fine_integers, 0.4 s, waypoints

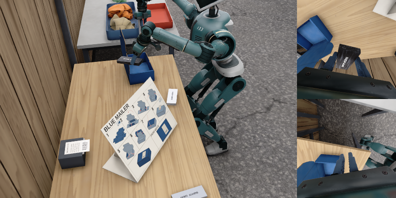R 418 -280 192, 0 15 -99, -94 -33 -5, 14. L 557 278 275, 35 -23 -91, 58 81 2, 54. Base. Camera 698 1654 1086, -11 -78 -62, -98 18 -5
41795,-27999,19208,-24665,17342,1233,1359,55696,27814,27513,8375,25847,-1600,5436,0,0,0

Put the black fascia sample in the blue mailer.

41802,-28008,19185,-24664,17346,1228,1359,48142,20136,26733,14273,23601,-3238,4048,-2,-4,-2
